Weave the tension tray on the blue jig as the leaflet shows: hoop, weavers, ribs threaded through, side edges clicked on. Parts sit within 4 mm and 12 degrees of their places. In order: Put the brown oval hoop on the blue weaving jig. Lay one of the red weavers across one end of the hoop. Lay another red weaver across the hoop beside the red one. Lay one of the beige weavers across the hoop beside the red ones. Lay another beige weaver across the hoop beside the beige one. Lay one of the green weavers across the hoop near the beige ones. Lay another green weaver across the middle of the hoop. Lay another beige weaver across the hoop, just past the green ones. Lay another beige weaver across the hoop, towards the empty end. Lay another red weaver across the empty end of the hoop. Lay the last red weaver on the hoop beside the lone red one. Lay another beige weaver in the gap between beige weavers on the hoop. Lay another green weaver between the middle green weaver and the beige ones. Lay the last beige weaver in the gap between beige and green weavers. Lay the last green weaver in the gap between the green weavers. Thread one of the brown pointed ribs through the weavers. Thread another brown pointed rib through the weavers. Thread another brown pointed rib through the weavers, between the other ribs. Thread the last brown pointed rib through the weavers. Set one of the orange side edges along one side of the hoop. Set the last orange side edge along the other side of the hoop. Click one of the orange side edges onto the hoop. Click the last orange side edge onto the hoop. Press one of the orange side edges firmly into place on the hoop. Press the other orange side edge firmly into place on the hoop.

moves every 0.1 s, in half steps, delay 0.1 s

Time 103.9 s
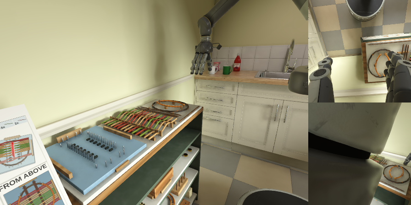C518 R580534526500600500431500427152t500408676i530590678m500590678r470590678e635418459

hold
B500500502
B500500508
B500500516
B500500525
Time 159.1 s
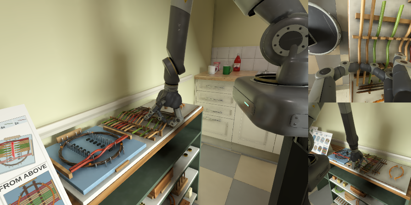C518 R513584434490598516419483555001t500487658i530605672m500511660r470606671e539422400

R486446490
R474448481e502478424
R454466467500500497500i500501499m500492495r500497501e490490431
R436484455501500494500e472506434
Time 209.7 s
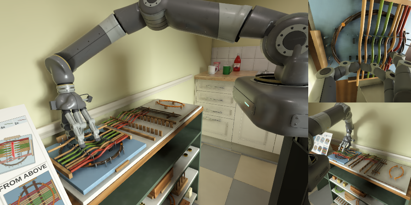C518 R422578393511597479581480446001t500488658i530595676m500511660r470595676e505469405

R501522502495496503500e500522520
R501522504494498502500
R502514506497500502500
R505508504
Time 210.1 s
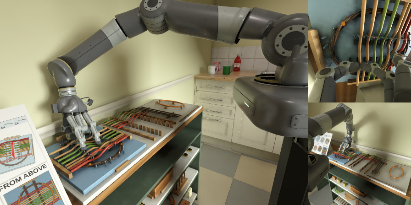C518 R422582394510597477582479447001t500488658i530595676m500511660r470595676e505472408

R506502505
R505500507
hold
hold
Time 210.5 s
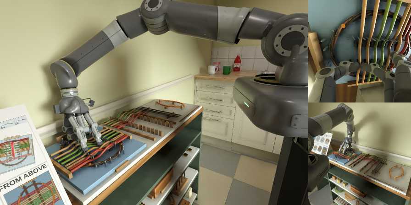C518 R423583394509597477583480448001t500487658i530595676m500511660r470595676e505472409

R500500500
hold
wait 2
Rt500503499m500494497
Rt500501500m500499500
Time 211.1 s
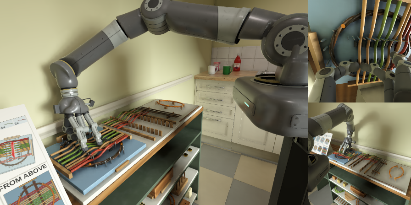C518 R423583394509597477583480447001t500487658i530595676m500511660r470595676e505472409

Rt500499500m500501500
Rt500498500m500502500
hold
Rt500498500i500505497r500505497
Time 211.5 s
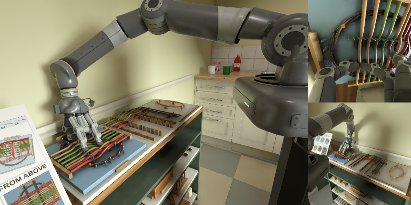C518 R423583394509597477583480447002t500487658i530595676m500512660r470595676e505472409

Ri500517491r500516491
Ri500520489r500517491
R501494502i500519488r500516490
R502482503i500512491r500514490
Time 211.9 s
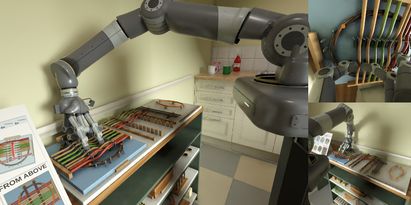C518 R423583394509597477583480447005t500485658i530610669m500513660r470608669e505472409

R503468505500504500500r500512491
R507456510500510500500i500505495e517470513
R516454518499524498500i500504496
R530468535500548497500i500504496r500502498
